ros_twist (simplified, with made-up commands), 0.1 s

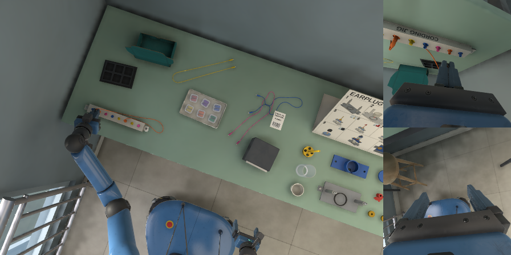R 298 -183 766, 48 7 -87, -2 -99 -10, 94. L 550 624 876, 64 12 -76, -16 99 2, 5. Base. Camera 504 160 2245, 9 3 -99, 35 -94 0

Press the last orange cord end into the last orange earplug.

right_twist: {linear: {x: 0.000, y: 0.000, z: 0.000}, angular: {x: 0.00, y: 0.00, z: 0.00}}
right_gripper: {position: 0.094}
left_twist: {linear: {x: -0.009, y: 0.000, z: -0.041}, angular: {x: 0.00, y: 0.00, z: 0.00}}
left_gripper: {position: 0.000}
cmd_vel: {linear: {x: 0.000, y: 0.000}, angular: {z: 0.00}}
